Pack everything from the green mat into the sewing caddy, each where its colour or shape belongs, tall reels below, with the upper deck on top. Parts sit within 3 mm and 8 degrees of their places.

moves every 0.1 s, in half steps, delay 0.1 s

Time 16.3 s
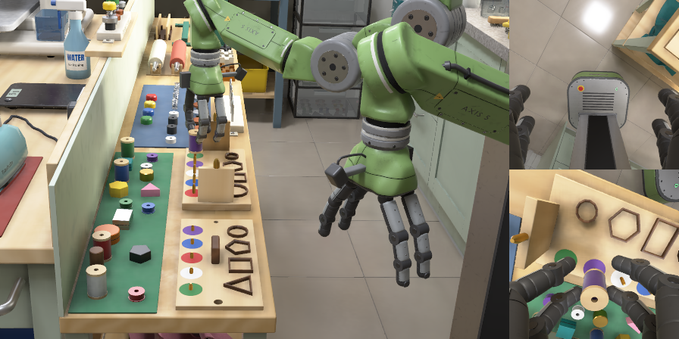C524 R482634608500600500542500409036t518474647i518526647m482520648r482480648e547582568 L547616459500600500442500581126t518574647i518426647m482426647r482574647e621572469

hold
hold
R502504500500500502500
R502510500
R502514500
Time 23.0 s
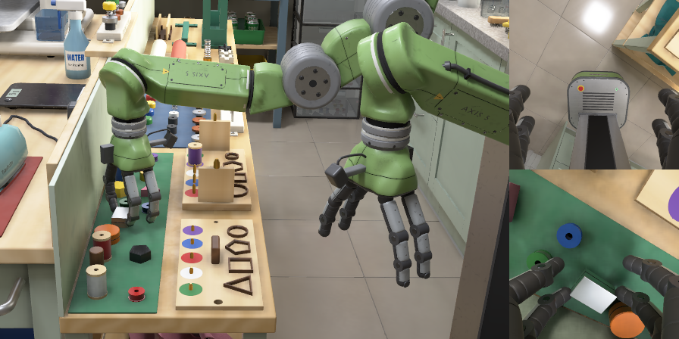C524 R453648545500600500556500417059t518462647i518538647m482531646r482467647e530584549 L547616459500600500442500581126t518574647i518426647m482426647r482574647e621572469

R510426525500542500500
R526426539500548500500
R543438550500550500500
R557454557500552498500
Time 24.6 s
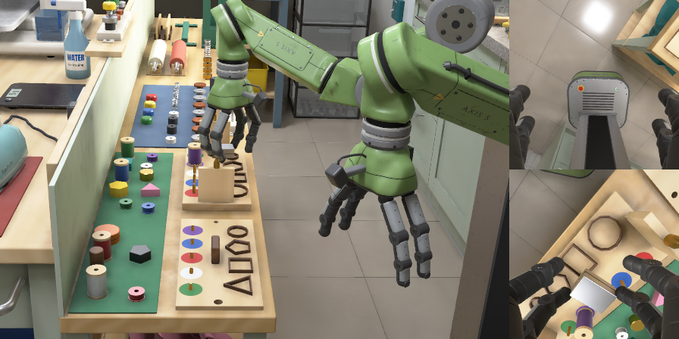C524 R497634584499600499429499429059t518462647i518538647m482531646r482467647e565590555 L547616459500600500442500581126t518574647i518426647m482426647r482574647e620573469

R520550507
R504532502500502498500
hold
R502498500500500500500
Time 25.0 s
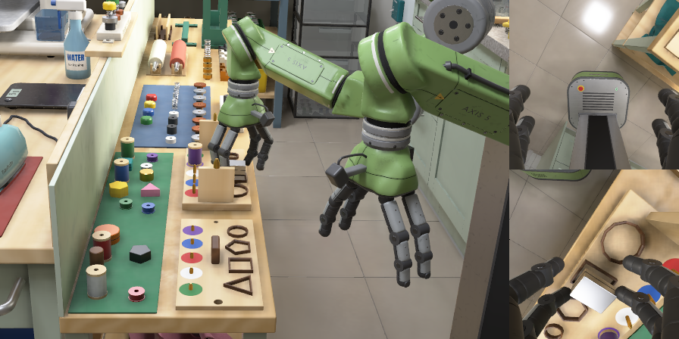C524 R501642585500600500422500437059t518462647i518538647m482531646r482467647e570594553 L547616458500600500442500581126t518574647i518426647m482426647r482574647e620573469

hold
hold
R502504500500496500500
R502512500500494500500
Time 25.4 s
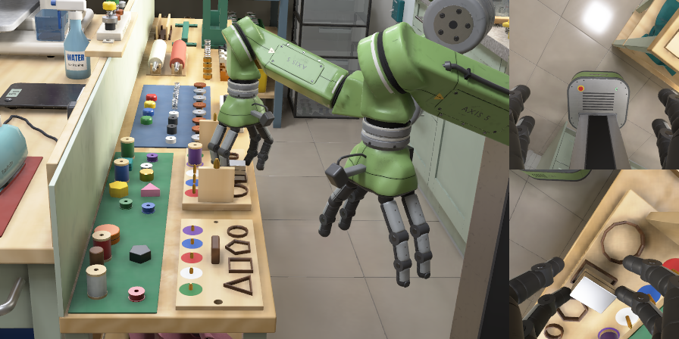C524 R501642585500600500422500437059t518462647i518538647m482531646r482467647e570594553 L547616458500600500442500581126t518574647i518426647m482426647r482574647e620573469

R502516500
R502514500
R502510500
R502508500
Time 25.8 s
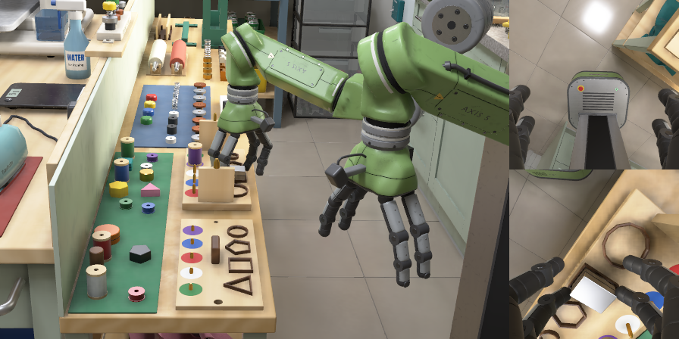C524 R501645585500600500424500435059t518462647i518538647m482531646r482467647e571595553 L547616459500600500442500581126t518574647i518426647m482426647r482574647e620573469

hold
hold
hold
Rm500511500r500492500
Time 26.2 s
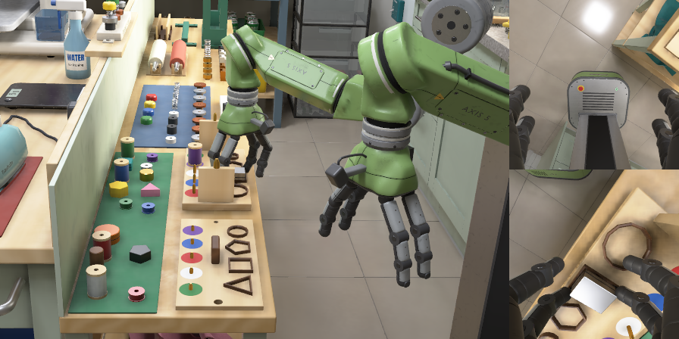C524 R501646585500600500424500435059t518462647i518538647m482531646r482467647e571595553 L547616458500600500442500581126t518574647i518426647m482426647r482574647e620573469

Rm500514500r500487500
Rm500515499r500484499
Rm500506500r500493500
Rm500497500r500503500
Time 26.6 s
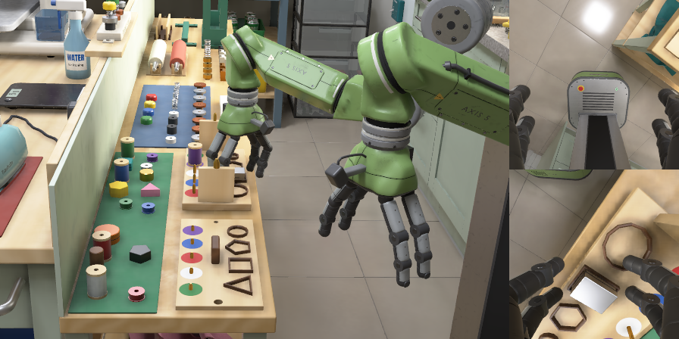C524 R501646585500600500424500435059t518462647i518538647m482544646r482454647e571595553 L547616459500600500442500581126t518574647i518426647m482426647r482574647e620573469

Rm500494500r500507500
hold
Rm500497500
hold
hold
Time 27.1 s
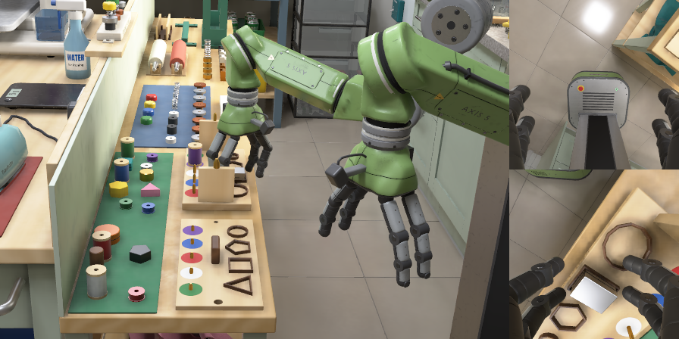C524 R501646585500600500424500435059t518462647i518538647m482539646r482460647e571595553 L547616458500600500442500581126t518574647i518426647m482426647r482574647e620573469

R502476500r500502500
R502452500500498500500
R504424496
R503410484500496500500
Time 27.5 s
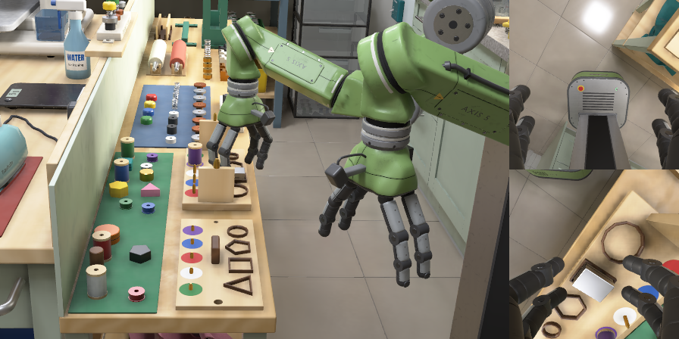C524 R501640585500600500425500434059t518462647i518538647m482538646r482461647e570594553 L547616459500600500442500581126t518574647i518426647m482426647r482574647e620573469

R491412454500492500500
R480428425500490500500
R470450406500490500500
R464464400500490500500
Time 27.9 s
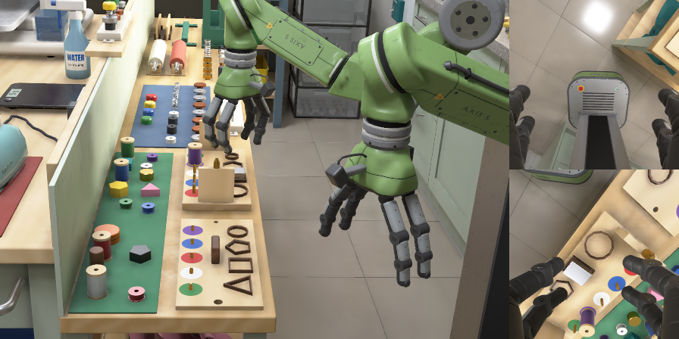C524 R499624575499600500428500431059t518462647i518538647m482538646r482462647e569588553 L547616459500600500442500581126t518574647i518426647m482426647r482574647e620573469

R460474398498488498500
R458480396498488500500
R456486396498490500500
R456490396498490500500
